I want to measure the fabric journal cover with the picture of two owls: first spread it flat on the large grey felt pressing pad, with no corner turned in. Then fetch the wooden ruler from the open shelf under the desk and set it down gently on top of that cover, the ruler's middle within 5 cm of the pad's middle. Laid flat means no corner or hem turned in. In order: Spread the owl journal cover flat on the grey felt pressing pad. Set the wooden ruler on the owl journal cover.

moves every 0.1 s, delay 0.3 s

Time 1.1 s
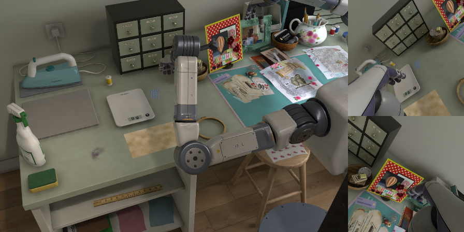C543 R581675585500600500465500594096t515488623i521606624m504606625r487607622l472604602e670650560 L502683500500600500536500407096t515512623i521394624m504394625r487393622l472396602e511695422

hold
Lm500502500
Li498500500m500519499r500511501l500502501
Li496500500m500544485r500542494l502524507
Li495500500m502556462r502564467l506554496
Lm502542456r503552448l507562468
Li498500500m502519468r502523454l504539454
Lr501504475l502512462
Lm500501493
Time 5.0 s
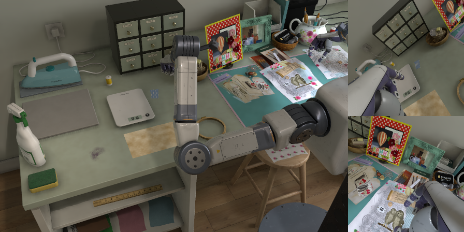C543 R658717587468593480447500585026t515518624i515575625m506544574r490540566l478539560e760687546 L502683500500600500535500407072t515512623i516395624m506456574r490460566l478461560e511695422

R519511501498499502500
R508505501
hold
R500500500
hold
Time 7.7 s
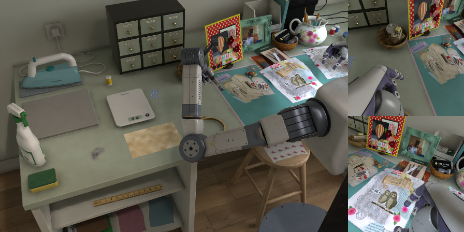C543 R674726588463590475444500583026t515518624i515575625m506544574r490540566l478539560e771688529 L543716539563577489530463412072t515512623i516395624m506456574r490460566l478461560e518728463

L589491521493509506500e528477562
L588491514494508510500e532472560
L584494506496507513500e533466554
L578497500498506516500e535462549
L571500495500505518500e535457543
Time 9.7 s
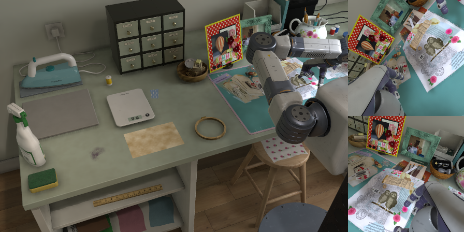C543 R674726588463590475444500583026t515518624i515575625m506544574r490540566l478539560e771688529 L640724550480597484543494410072t515512623i516395624m506456574r490460566l478461560e578671530

L500500500
hold
hold
R500506500 L496507513t500494502i499506502e498494498
R500513500 L492515526t500488501i500511501
R500520501 L488522539i500512501
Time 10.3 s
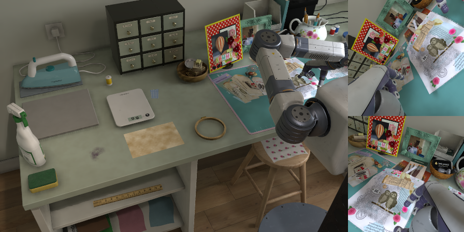C543 R674726588463590475444500583026t515518624i515575625m506544574r490540566l478539560e771688529 L640725550475596488544500410072t515512623i516395624m506456574r490460566l478461560e581669530

R500522501 L487524542t500489500i500511500
R500519500 L488521537t500489500i500511500e494518503
R500513500 L492515526t500487500i500512500e495521503
R500506500 L496508513t500488500i500512500e497516502
Lt500490500i500505500
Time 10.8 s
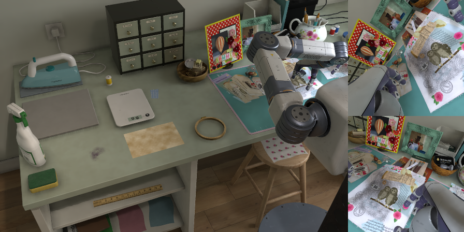C543 R674734588463590475444500583026t515518624i515575625m506544574r490540566l478539560e771689529 L636733565475596487544499410051t515498624i515409625m506456574r490460566l478461560e579671530

R500500500 Lt500497500i500505500
Lt500498500i500503500
Lt500498500
Lt500496499i500505499
R497509499500499501500 L499509499t500499500i500501500
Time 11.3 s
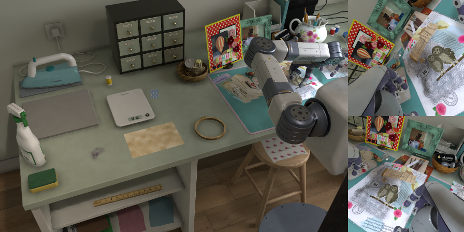C543 R674736588463590475444500583026t515518624i515575625m506544574r490540566l478539560e771690529 L634736569475596488544500410030t515484625i515423625m506456574r490460566l478461560e577676531

R493522498500498501500 L498522498500499500500t500499500e498522502
R490534497 L497533497500498500500e496534502
R489537497500498500500e494505510 L497537497500498500500e497542502
R492533497500498500500 L497533498e499535500
R495525498e496503507 L498525498501499500500e498530498
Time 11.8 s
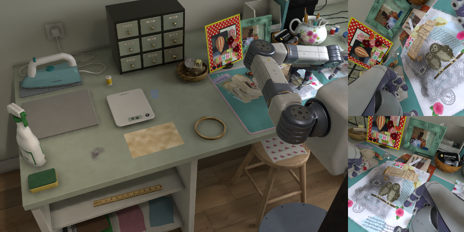C543 R673741587463589474443500582026t515518624i515575625m506544574r490540566l478539560e771690530 L634741569475596488545500410026t515482624i515425625m506456574r490460566l478461560e577679531

R498520499 L499519499e499524498
R499515500 L500515499e501520498
R500510500 L500511500e502513499
R500510499500500500500
R500510500t498501500
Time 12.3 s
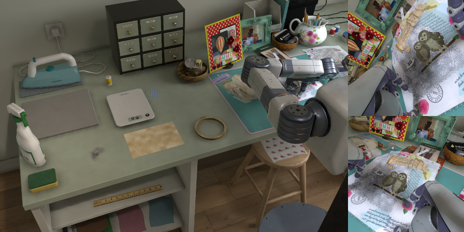C543 R670754586463589474441499581027t516517624i515574625m506544574r490540566l478539560e768693534 L633754568476596488546501411026t514482624i515425625m506456574r490460566l478461560e576696531

Lt502502501
Ri499501500
Rt498505500i499496500 Lt502497501i501505500
Lt502496500
L498510500499500501500
Ri500495500 Lt502495500i501506500
Ri500495500
Ri500494500
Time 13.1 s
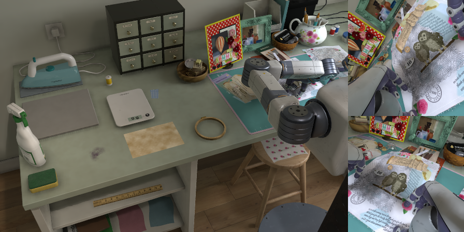C543 R670754586463589474441499581026t517518624i515574625m506544574r490540566l478539560e768693534 L633754568476596488547501412025t513480624i515425625m506457574r490460566l478461560e576698531

Rt498500500i499494500 Li501501500
Ri499494500 Lt502495500
Ri500493499
Ri500492499 Lt502497499i501505499
Rt499505500 Lt502491498i501510498m500500498r500499498l501500498
Rt499510499i501490498m500500498r500500498l501500498 Lt503486497i502516497m500500497r500500497
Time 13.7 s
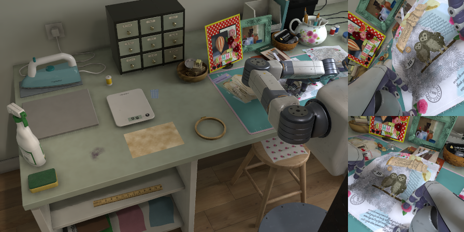C543 R670754586462589475441498581025t516517624i515570626m506544574r490540566l478539560e768693534 L633754568476596488547501412024t513479624i515425626m506457574r490460566l478461560e576698531

Rt500516498i502486496m500500497r500500497 Lt503485497i502515497m500500497r500500497l501500497
Rt500517497i502487495m500500497l501501497 Lt503489498m500500497r500500497
Rt499516497i501491497m500500497r500500497 Lt502493499i501508499m500500497r500500497l501500497
Rt497512498m500500497r500500497l501500497 Lt502495500m500500497r500500497
Rm500500497l500500498 Lm500500497r500500497l500500498
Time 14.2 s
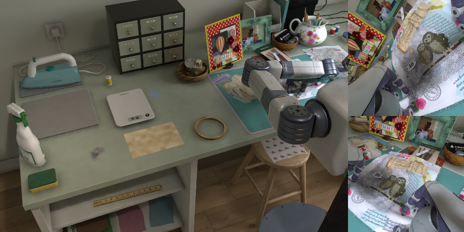C543 R670755586463589474441499581016t518519624i516558624m506544572r490540565l479539558e768693534 L633755568475596488547501412009t514470622i516436623m506457571r490460563l479461558e576698531

Rt496506499i500498500m500500497r500500497l500500498 Lt502495499i501506499m500500497r500499497l500500498
Rt496507499i500497500m500500497l500500498 Lt502495499i501506499m500500497l500500498
Rt496507498i501496499m500500497r500501497l500501498 Lt502495499i501506499m500500497r500499498l500499498
Rt496509498i501495499m500500497r500501497l500501498 L500508500m500499498r500499498
Ri501494499l500501498 Lt501496499i500505499l500499499
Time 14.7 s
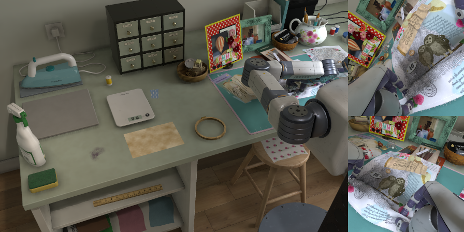C543 R670755586463589474441499581000t520532622i517550622m506544568r490540561l479540555e768693534 L633755568475596488547502412000t515463621i517442622m506457566r490460559l479461554e576698531

Rm500501498r500501498 Lm500499499r499499499l500499499
R500506501t496510498i501494498l500501499 L500507500t501495499m500499499r499499499
Rt496511498i501494498m500501499r500501499 Li501506499l500499499
Rt496512497r499502499 Lr500499499
R500505500i501493497 L500506500t501495499
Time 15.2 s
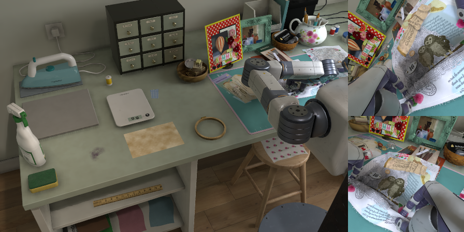C543 R670755586462589474441499581000t520532623i518547623m506544564r490541557l478541551e768693534 L633755568475596489547502412000t515461621i516444622m506456563r490458557l478459552e576698531

R500504501t496513497i501492497 L500505500t501494498i501507498
R500503501 L500504499r500499500
R500500501 L500501499
R500497500t496514496i501491497 L499497500
R500490501501500500500i502490496 L499490501501500500500
R499482503503500501500t497511497i501491497 L499482503503500501500t501497500i500503500
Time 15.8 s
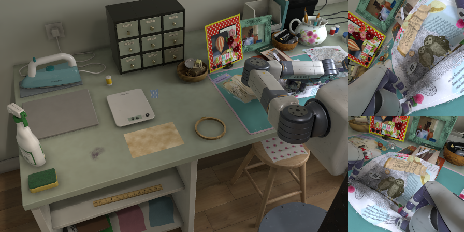C543 R670755586463589474441499581000t520532624i518548624m506545563r489543556l478542551e768693534 L633755568475596488547501412000t515461622i516444623m506455562r490457556l478458551e576698531

R498473505506500503500t497507498i500495498 L499473504505500502500t501501501i500500501
R498466506507500504500t497506499i499496499r500500501 L498467507506500504500t501500500m500500501r500500501l501500501
R496460509509500504500m500500501l501500501 L496461509508500505500t500498500i500502500m500500502r500501501
R493456511510500505500m500500502 L493456511510500505500t500498500e499470500
R489453512511499505500t499508498i501493498r500499501l501499501e500494501 L489453513512500505500m500500502r500501501e494467498
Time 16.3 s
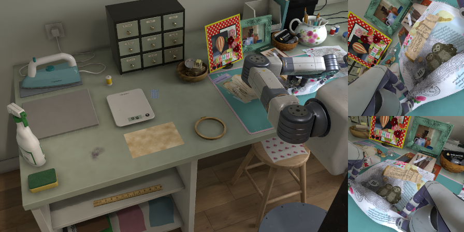C543 R669747588461589478441494581000t517533624i517548624m506545563r489543556l478542551e769692533 L632746570474596492547506412000t515462623i516444624m506455562r490457556l478458551e576695531

R485452513511500506500t499509498 L484453514512500506500t501497500i501503499e493468497
R480452515512500506500 L480453516512500506500e489469495
R476454517512500506500i501493497 L476454517512501506500l500500501e485471493
R474455518512500506500m500499500 L474454518512501506500i500504499e484465490
R472453518512501506500 L472454518512501506500t500497499e485452485
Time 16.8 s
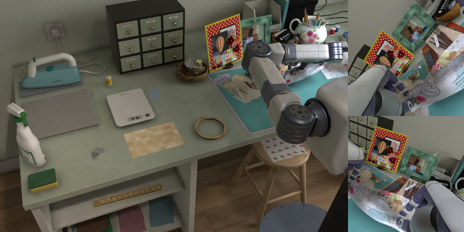C543 R664724594453588494443475578000t516534625i517549625m506545565r490542557l479541552e770689532 L627724576465593509545526415000t515461623i516444625m506455565r490458557l479459552e575681531

R472454517513501506500 L472454518512500506500e489441479
R473454516513501506500 L473455517512500505500i501505499e491446477
R474455517512501506500 L473455518512500505500e490460479
R475458516511501506500 L474459517511501505500
R479467514509501505500 L479467514509501505500t500496499
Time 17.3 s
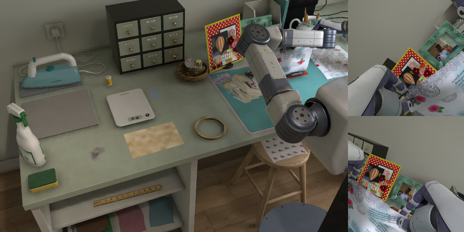C543 R651701603445583512446454571000t516535625i517550625m506544565r490542557l479541552e763687541 L613701586456585528541547422000t515461623i516444625m506455565r490458558l478459553e568660525

R485477509507500504500 L485476509507500503500
R493487505 L493487505504500502500i500505498
L497494502502500501500
hold
hold
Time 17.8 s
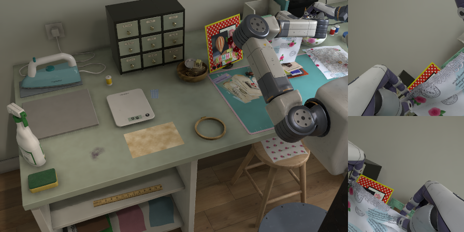C543 R640684610439575525451439563000t516535625i517550625m506544565r490542557l479541552e755685550 L603684593451577541537561430000t515461624i517444625m506455565r490458558l478459553e563648518

hold
hold
hold
hold
hold
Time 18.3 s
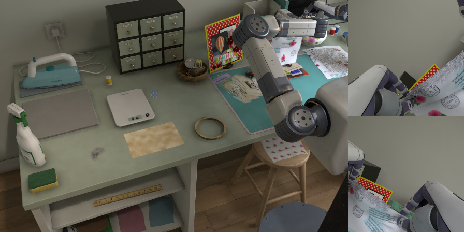C543 R640683611439575525451439563000t516535625i517550625m506544565r490542557l479541552e754685551 L602683593450576542536562430000t515461624i516444625m506455565r490458558l478459553e563647517

hold
hold
hold
hold
hold
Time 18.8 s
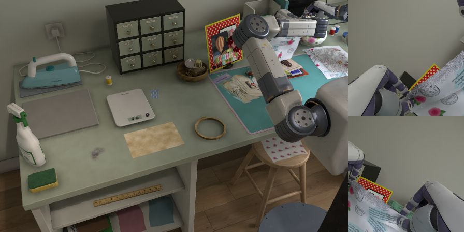C543 R640683611439575525451439563000t516535625i517550625m506544565r490542557l479541552e754685551 L602683593450576542536562430000t515461624i516444625m506455565r490458558l478459553e563647517

hold
hold
hold
hold
hold
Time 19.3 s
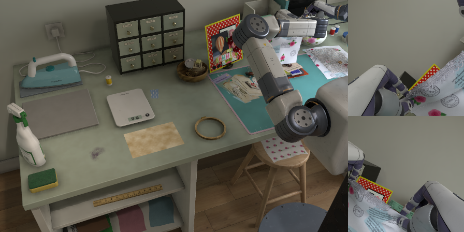C543 R640683611439575525451439563000t516535625i517550625m506544565r490542557l479541552e754685551 L602683593450576542536562430000t515461624i516444625m506455565r490458558l478459553e563647517

hold
hold
hold
hold
hold
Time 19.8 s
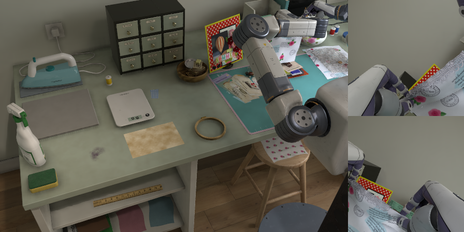C543 R640683611439575525451439563000t516535625i517550625m506544565r490542557l479541552e754685551 L602683593450576542536562430000t515461624i516444625m506455565r490458558l478459553e563647517

hold
hold
hold
hold
hold
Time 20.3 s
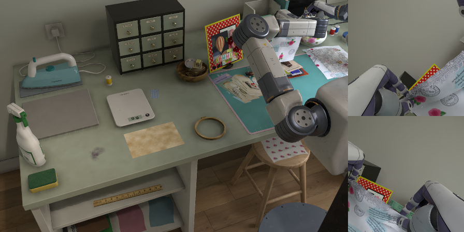C543 R640683611439575525451439563000t516535625i517550625m506544565r490542557l479541552e754685551 L602683593450576542536562430000t515461624i516444625m506455565r490458558l478459553e563647517

hold
hold
hold
hold
B500501500
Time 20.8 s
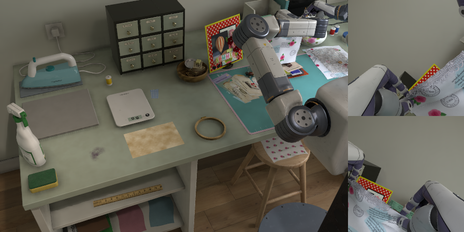C543 R640683611439575525451439563000t516535625i517550625m506544565r490542557l479541552e754685551 L602683593450576542536562430000t515461624i516444625m506455565r490458558l478459553e563647517

B500506502
L500500500 B500514504
B500523507
B500532509
B501539512
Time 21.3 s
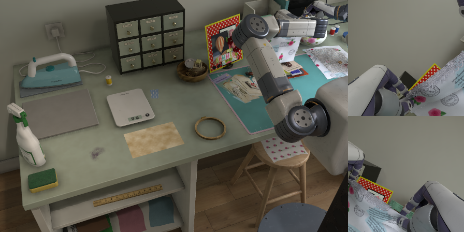C543 R639684610438575525451439562000t516535625i517550625m506544565r490542557l479541552e753685551 L601683593450576541536562430000t515461624i516444625m506455565r490458558l478459553e562647517

B501546514
R499500500 B501552516
B502558517
B503563518
B504567519
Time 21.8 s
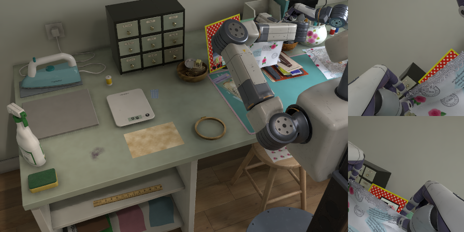C543 R611684602437575522448439560000t516535625i517550625m506544565r490542557l479541552e727685548 L574684583448576539539562432000t515461624i516444625m506455565r490458558l478459553e538647504

B506570521
B507572521
B507572522
B509573522
B511572522
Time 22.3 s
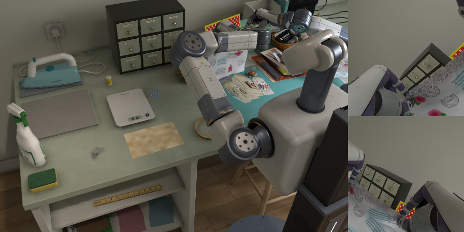C543 R571683589436575518445439557000t516535625i517550625m506544565r490542557l479541552e695685543 L535683567446576536544562435000t514461624i516444625m506455565r490458558l478459553e508647489

B511571521
B511569520
B512565519
B513561518
B512555517
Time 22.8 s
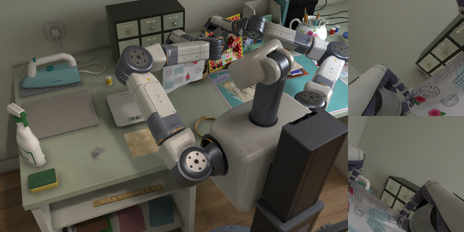C543 R523684573435575513440439552000t516535625i517550625m506544565r490542557l479541552e651685537 L489684549443576531549562438000t514461624i516444625m506455565r490458558l478459553e468647468

B511549515
B510543513
B509536511
B508529509
B506520507
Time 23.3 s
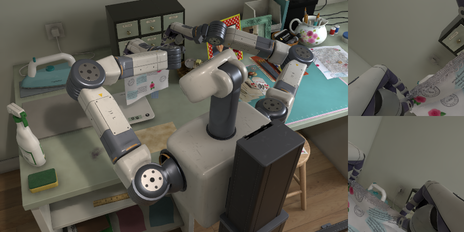C543 R485683559434575509437439548000t516535625i517550625m506544565r490542557l479541552e614685531 L453684533442576528552562441000t514461624i516444625m506455565r490458558l478459553e436647451

B503512504
hold
hold
hold
hold
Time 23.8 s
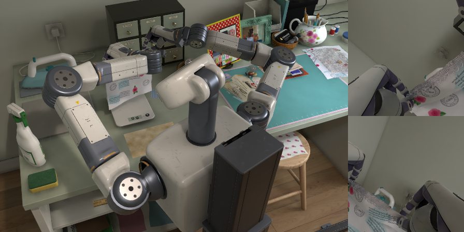C543 R470683553434575507436439547000t516535625i517550625m506544565r490542557l479541552e597685528 L439684526441576526554562443000t514461624i516444625m506455565r490458558l478459553e422647442

hold
hold
hold
hold
hold
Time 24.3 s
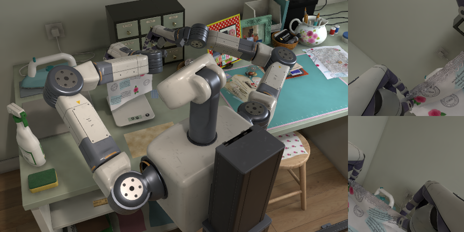C543 R471683553434575507436439547000t516535625i517550625m506544565r490542557l479541552e597685528 L439683527441576526554562443000t514461624i516444625m506455565r490458558l478459553e422647443

hold
hold
hold
hold
hold
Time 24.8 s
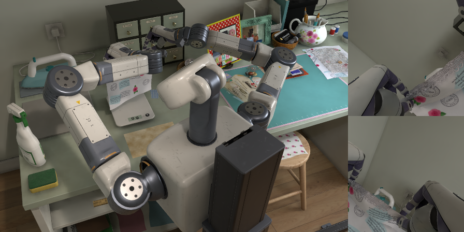C543 R471683553434575507436439547000t516535625i517550625m506544565r490542557l479541552e597685528 L439683527441576526554562443000t514461624i516444625m506455565r490458558l478459553e422647442

hold
hold
hold
hold
hold
